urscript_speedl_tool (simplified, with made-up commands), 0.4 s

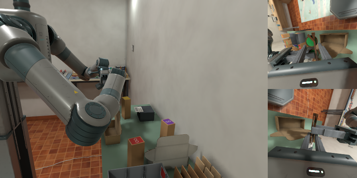R -119 367 909, -19 71 68, -19 -71 68, 21. L -153 371 907, 19 71 -68, -19 71 68, 55. Base. Camera 619, 1 31 95, 100 -3 0

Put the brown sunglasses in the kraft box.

right: speedl(in_tool([-0.001, 0.001, 0.000, 0.01, 0.00, 0.00]), a=5)
right: rq_move(224)
left: speedl(in_tool([0.000, 0.000, 0.000, 0.00, 0.00, 0.00]), a=5)
left: rq_move(151)
set_base([0.000, 0.000, 0.000])
